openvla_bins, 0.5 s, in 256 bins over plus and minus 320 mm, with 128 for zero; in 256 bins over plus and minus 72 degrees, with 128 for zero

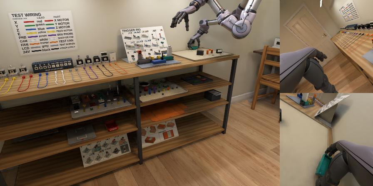R 568 -484 1952, 4 92 39, -99 8 -8, 81, tips 15 -1 124, 25 95 125, 5 95 125, -11 40 66, -27 38 60. L 255 -416 1182, -16 96 25, 90 4 44, 96, tips 15 12 123, 26 -105 124, 5 -106 125, -16 -106 122, -40 -102 103. Base. Camera 1236, -5 -92 -39

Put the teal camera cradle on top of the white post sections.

128 128 128 128 127 127 128 128 132 128 128 125 128 128 125 128 128 128 128 128 128 128 128 128 128 128 128 128 255 128 128 128 128 128 128 128 128 128 128 128 128 128 128 128 128 128 128
